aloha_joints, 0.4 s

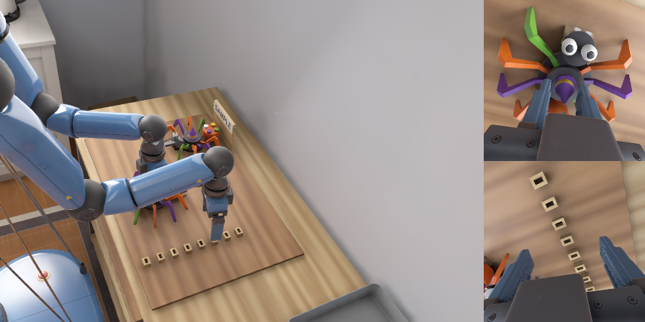R joints 9 17 91 0 -108 4, 532 -284 113, 0 0 -100, -22 -97 0, 94. L joints -38 17 84 0 -101 -137, 444 -65 70, 0 0 -100, -10 100 0, 38. Torso joints 699. Camera 117 -1018 1119, 40 62 -67, 88 -45 12
[-0.657, 0.293, 1.463, 0.000, -1.757, -2.386, 0.40, 0.150, 0.303, 1.585, -0.002, -1.888, 0.074, 1.00, 0.699]

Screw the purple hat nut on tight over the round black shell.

[-0.577, 0.296, 1.611, 0.000, -1.904, -2.265, 0.40, 0.149, 0.304, 1.584, -0.003, -1.888, 0.075, 1.00, 0.699]
